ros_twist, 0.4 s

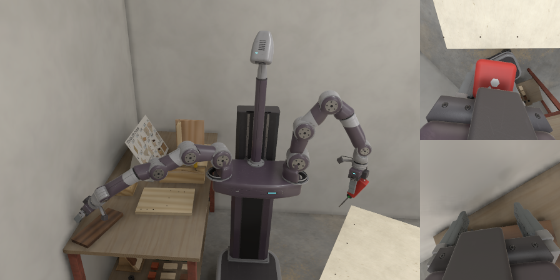R 203 -854 828, -24 -62 -75, -93 37 0, 94. L 88 469 970, 1 1 -100, 77 -64 0, 46. Base. Camera 1464 -124 1908, -89 -7 -45, -8 100 0

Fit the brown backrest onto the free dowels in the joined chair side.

right_twist: {linear: {x: 0.002, y: 0.000, z: -0.060}, angular: {x: -0.01, y: 0.02, z: 0.00}}
right_gripper: {position: 0.094}
left_twist: {linear: {x: 0.000, y: 0.000, z: 0.000}, angular: {x: 0.00, y: 0.00, z: 0.00}}
left_gripper: {position: 0.036}
cmd_vel: {linear: {x: 0.000, y: 0.000}, angular: {z: 0.000}}
